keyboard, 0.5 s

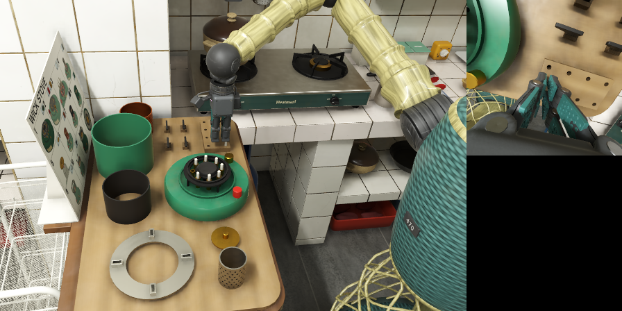R 6 734 992, 1 100 0, -16 0 99, 5. Camera 800, 4 63 78, 100 -6 0

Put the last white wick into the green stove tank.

> a18 r65 s40 x5
